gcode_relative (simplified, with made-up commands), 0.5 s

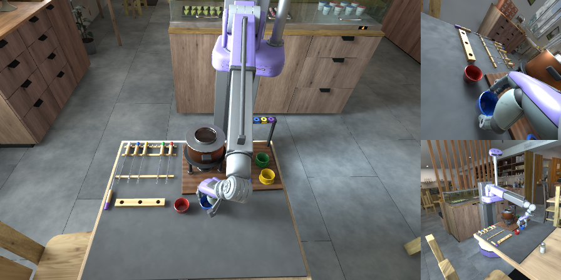R 756 -19 64, 0 0 -100, -61 -79 0, 44, tips 15 15 122, 24 74 123, 6 75 123, -8 29 71, -16 30 61. Base. Camera 1182 55 841, -68 -11 -72, -19 98 3

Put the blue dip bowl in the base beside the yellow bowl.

G91 G1 X-64.6 Y79.2 Z18.5 A-0.1 B-0.1 C11.5 S29.5
M100 (ring) 0.2 -0.4 -4.6
M100 (little) -0.9 1.1 -2.8
